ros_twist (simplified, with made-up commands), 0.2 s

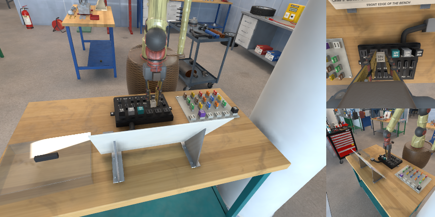R 492 -46 116, 1 1 -100, 13 -99 -1, 27. Camera 1174 -133 606, -77 16 -61, 13 99 9

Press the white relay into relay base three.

twist: {linear: {x: 0.000, y: -0.043, z: -0.066}, angular: {x: 0.00, y: 0.00, z: 0.00}}
gripper: {position: 0.000}
